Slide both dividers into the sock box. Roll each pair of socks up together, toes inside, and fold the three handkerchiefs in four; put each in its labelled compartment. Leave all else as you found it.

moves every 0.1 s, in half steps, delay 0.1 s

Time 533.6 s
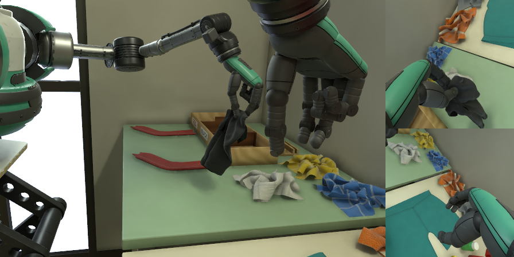C516 R532526335500600500578500562049t515515625i523579626m506579626r490540566l478539559e439490284 L533542436487599505406486532000t521455622i517441626m505451622r490457556l478458551e455512495

hold
hold
hold
hold
hold
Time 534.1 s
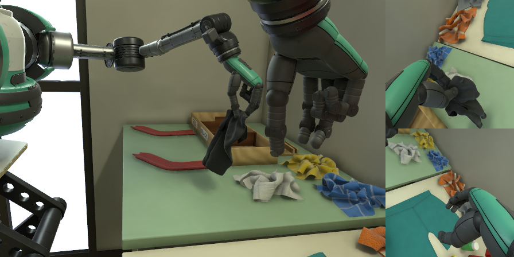C516 R532526335500600500578500562049t515515625i523579626m506579626r490540566l478539559e439490284 L533542436487599505406486532000t521455622i517441626m505451622r490457556l478458551e455512495

hold
hold
hold
hold
hold
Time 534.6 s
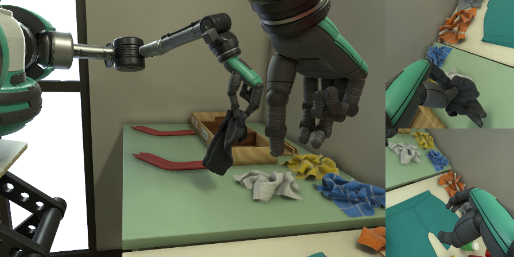C516 R532526335500600500578500562049t515515625i523579626m506579626r490540566l478539559e439490284 L533542436487599505406486532000t521455622i517441626m505451622r490457556l478458551e455512495

hold
hold
hold
hold
hold
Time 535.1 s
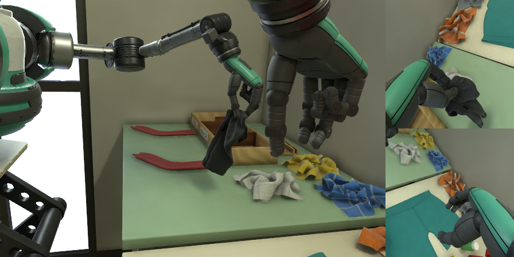C516 R532526335500600500578500562049t515515625i523579626m506579626r490540566l478539559e439490284 L533542436487599505406486532000t521455622i517441626m505451622r490457556l478458551e455512495

hold
hold
hold
hold
L499500502500502500500
L493500502501510496500
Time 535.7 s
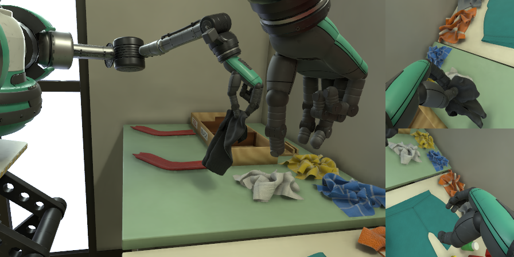C516 R532526335500600500578500562049t515515625i523579626m506579626r490540566l478539559e439490284 L533542436487599505406486532000t521455622i517441626m505451622r490457556l478458551e455512495

L485500504502520491500
L479500505503526490500
L479500505503528490500
L481500506503528490500
L481500506501528488500
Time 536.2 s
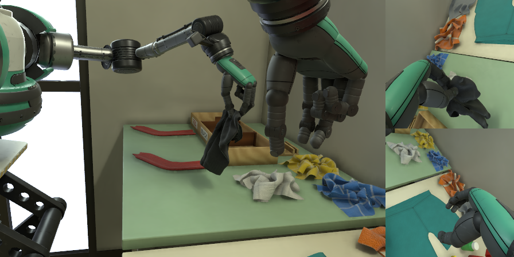C516 R532526335500600500578500562049t515515625i523579626m506579626r490540566l478539559e439490284 L529542437495600508413492549000t521455622i517441626m505451622r490457556l478458551e452513500

L479500505501528488500
L479502505503526490500
L481500506503526490500e479502525
L481502506503528490500
L484504505500526490500
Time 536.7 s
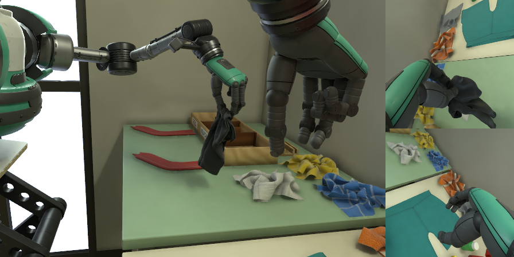C516 R532526335500600500578500562049t515515625i523579626m506579626r490540566l478539559e439490284 L525542439508599510426499567000t522455622i517441626m505452622r490457556l478458551e447516506

L486508502499524492500
L489510502499522492500
L492512501499522492500
L490512500497522490500
L490512500497522490500
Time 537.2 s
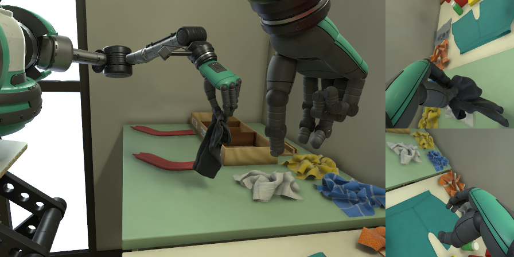C516 R532526335500600500578499562049t515515625i523579626m506579626r490540566l478539559e439490284 L523545439518598507442505581000t522454622i517441626m505453621r490457556l478458551e442518510

L490512503499524492500
L490510503499524492500
L490510503499522492500
L490512500499520492500
L488516499498514493500
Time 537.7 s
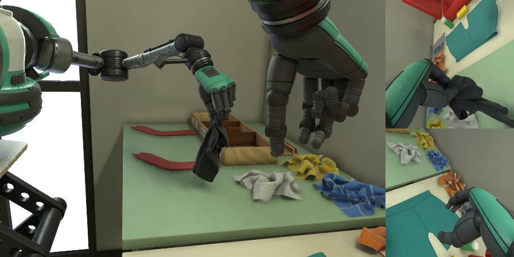C516 R532526335500600500578500562049t515515625i523579626m506579626r490540566l478539559e439490284 L520548439526596502459510591000t522454622i517441626m505454621r490457556l478458551e438522513

L488518499497506498500m500508496
L487520498496502499500
L488520496
L488520496497500498500m501504497
L487520498496498499500
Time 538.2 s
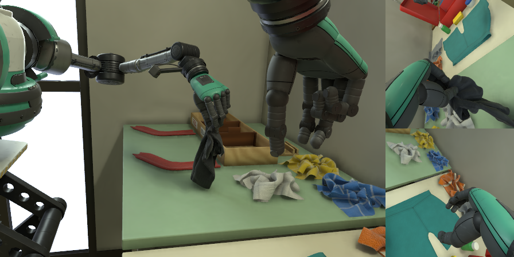C516 R532526335500600500578500562049t515515625i523579626m506579626r490540566l478539559e439490284 L518552439529596498464513593000t522453622i516441626m504458619r490457556l478458551e435525515

L484518498496492502500
L484516498494484505500
L482512497494480505500
L481514499494480505500
L480514497495482506500e484498511
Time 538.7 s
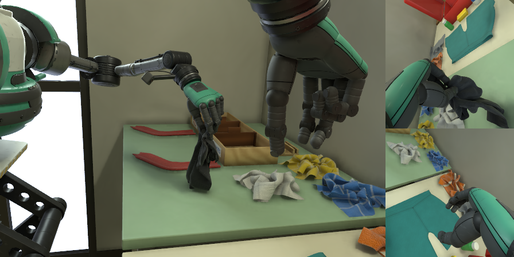C516 R532526335500600500578500562049t515515625i523579626m506579626r490540566l478539559e439490284 L514556438527596496454516587000t522453622i516441626m504458619r490457556l478458551e431527517

L481514499494480508500e487498510
L484510498492480507500
L484512498494482505500
L488508499498488503500
hold
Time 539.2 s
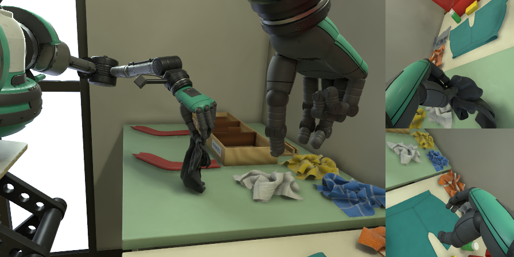C516 R532526335500600500578500562049t515515625i523579626m506579626r490540566l478539559e439490284 L509560437522597495440518578000t522453622i516441626m504458619r490457556l478458551e428528519

hold
hold
hold
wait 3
L494502498496488502500
L488508496493478502500
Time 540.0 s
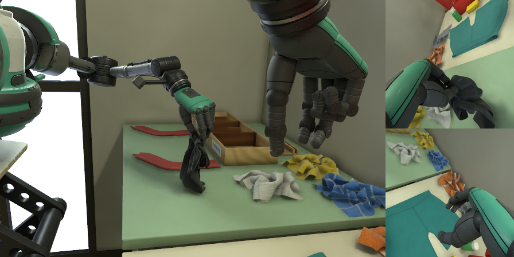C516 R532526335500600500578500562049t515515625i523579626m506579626r490540566l478539559e439490284 L509560437522597496439517577000t522453622i516441626m504458619r490457556l478458551e428528519

L482510497490472503500
L482510497490472503500
L485510497492472504500
L485510497493472502500m501502499
L484510495493472502500
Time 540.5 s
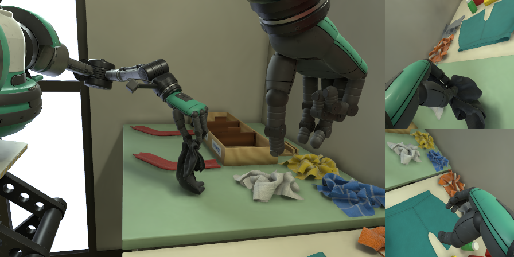C516 R532525335500600500578500562049t515515625i523579626m506579626r490540566l478539559e439490284 L505563436520598493422520559000t522453622i516440626m504458619r490457556l478458551e425530520

L484510495493472502500m500503498
L484510495492472504500
L485510497492472504500t497472484i502523491
L484512495496470502500i501523490
L483512493498470499500m499506497
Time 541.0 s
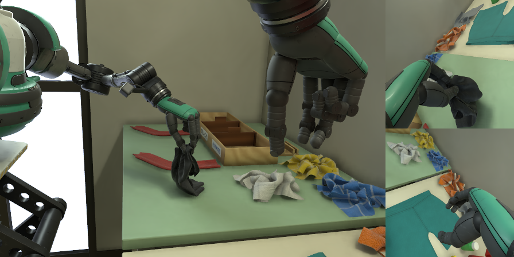C516 R532526335500600500578500562049t515515625i523579626m506579626r490540566l478539559e439490284 L501566435519598492409521537000t525453622i521440627m506457619r490457556l478458551e423535519

L483510493501470498500t494471483e509518484
L485510494501470498500i491523490e513518482
L485510494501470498500
L483512493500470497500
L483510493500470497500i494525490
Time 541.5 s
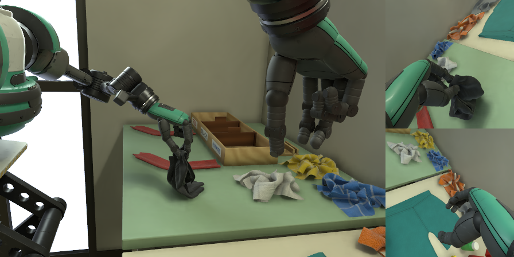C516 R532526335500600500578500562049t515515625i523579626m506579626r490540566l478539559e439490284 L497569434522597497403523512000t526453622i524439627m505462617r490457556l478458551e425540515

L483510493500470497500
L483510493501470498500
L485510494501472498500t496473484
L491506496500482500500t503481488i489519491
Lm500502499
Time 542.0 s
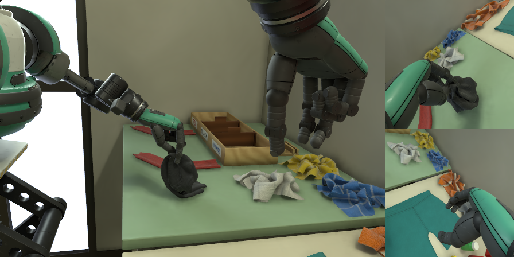C516 R532526335500600500578500562049t515515625i523579626m506579626r490540566l478539559e439490284 L493571433525597503404525487000t515442617i529448625m505460618r490457556l478458551e429547508

Lt505484490i491515493
hold
hold
Lm500503499
Li491517492
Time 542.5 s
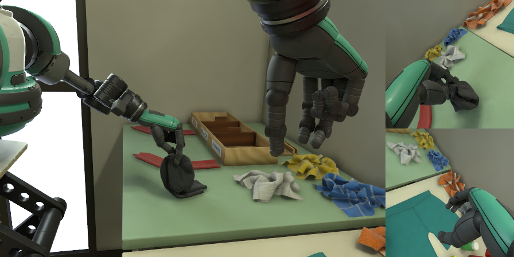C516 R532526335500600500578500562049t515515625i523579626m506579626r490540566l478539559e439490284 L493571433524597503404524486000t514441617i528447625m505460618r490457556l478458551e429548507

Lt505484490
hold
Lm500504498
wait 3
L490508500500494503500
L482514501500486507500
L477518501499482512500e508510486
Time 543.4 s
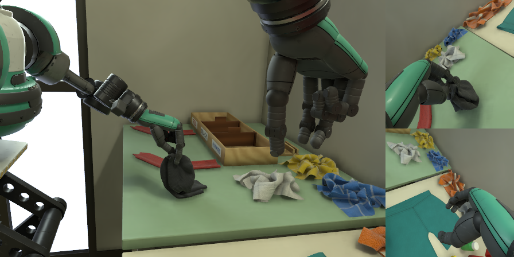C516 R532526335500600500578500562049t515515625i523579626m506579626r490540566l478539559e439490284 L493572433524597503404524485000t515441617i529448625m505460619r490457556l478458551e429548506

L479518502499482512500
L480518500499484512500
L480518503497484510500
L490512507495486516500
L500510510493488522500
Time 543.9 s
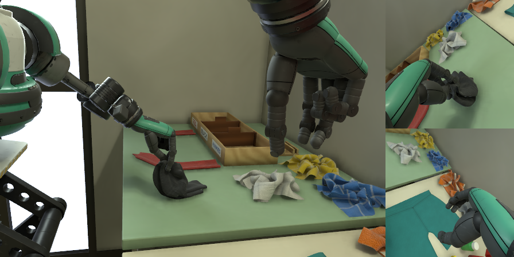C516 R532526335500600500578500562049t515515625i523579626m506579626r490540566l478539559e439490284 L487576433514599504406515471000t515441617i529448625m505460619r490457556l478458551e430551503

L508508513492490524500
L509508514491490526500
L509506514489490524500
L508506513491492523500
L503504510494494515500
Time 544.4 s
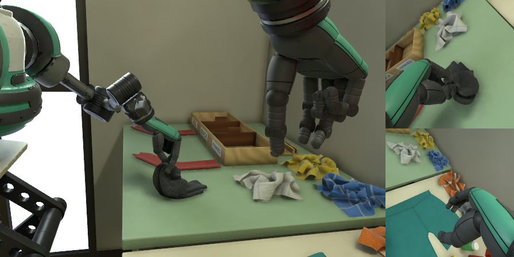C516 R532526335500600500578500562049t515515625i523579626m506579626r490540566l478539559e439490284 L488579436494600497408493461000t515441617i529448625m505460619r490457556l478458551e431552501

hold
L500500500
hold
hold
hold
L491508506502514494500
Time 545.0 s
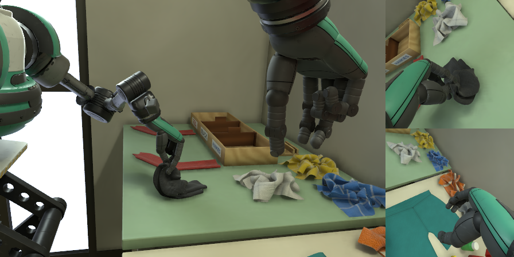C516 R532526335500600500578500562049t515515625i523579626m506579626r490540566l478539559e439490284 L488579437487599494410486459000t515441617i529448625m505460619r490457556l478458551e431553500

L484516511503526490500
L478522513502532487500
L478520513502534487500e454482548
L478522513503534485500e452478549
L480518513502532487500
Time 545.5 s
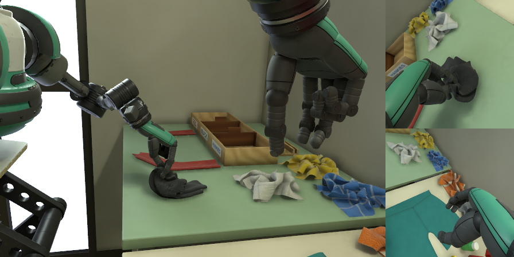C516 R532526335500600500578500562049t515515625i523579626m506579626r490540566l478539559e439490284 L484584440495600499402495481000t515441617i529448625m505460619r490457556l478458551e423551508

L484512508500520493500t503492495i492513495m500499500r500501502l500501501
L494504505500510497500t501507503i493504498m501492504r500504504l501502505
Lt500523507i496496500m500484506r500502508l501503506
L500498500500502500500t501522508i497499500m501486507r500501507l501502506
Lt502532508i497494500m501480508
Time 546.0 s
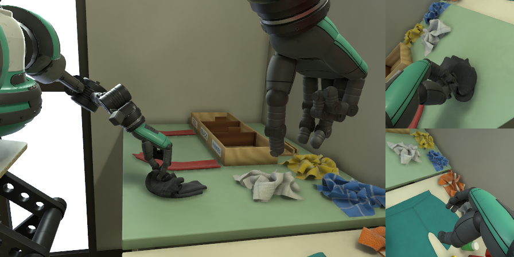C516 R532526335500600500578499562049t515515625i523579626m506579626r490540566l478539559e439490284 L482586441500600500400500494000t514442617i527444625m505459617r490460562l479461556e417547514

L500496500500502500500t502532509i496499500m501484508r500500502
Lt501539506i494496498m501483506l500500502
L500498500500502500500t499512501i497499499m501494501r500500501
L500498500t499500499i499494499m501490501
L502494501500502500500t499493499i500495500m501490501
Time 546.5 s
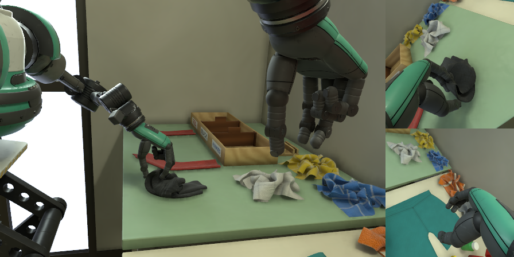C516 R532526335500600500578500562049t515515625i523579626m506579626r490540566l478539559e439490284 L482585441500600500400500495024t516478625i522437625m506442624r490460566l479461560e417547515

L506478502500500500500t499498499i500493499m500487501
L512460501500496500500t499500500m500490501
L516448502500494500500t500502500i500497500m500490501
L516448502500492500500t500502500i500498500m500492500
L516448502500492500500t500502500i500499500
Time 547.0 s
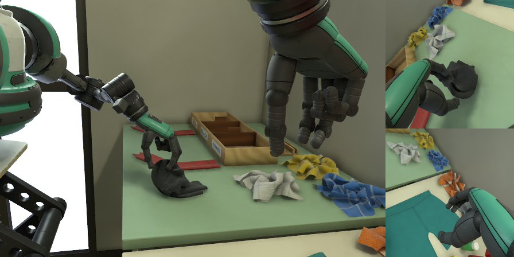C516 R532526335500600500578500562049t515515625i523579626m506579626r490540566l478539559e439490284 L485577441500600500400500493033t515475625i523427625m506427625r490460566l479461560e419546514

L519452501500492500500t500503500i500499500
L532466501500490500500
L544482500500486500500t500503500i500499500m501500501e537496480
L550494500500484500500
L552496501500484500500t500503500i500499500
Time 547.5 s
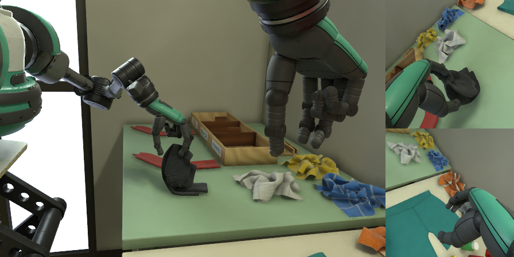C516 R532526335500600500578500562049t515515625i523579626m506579626r490540566l478539559e439490284 L492569442500600500401500484040t515479624i523426625m506423625r490460566l479461560e427545510

L552496501500484500500t500502500
L547494500501484498500m500501500
L530496500m500502500
L513498500501496498500i500499501
Lm500503499
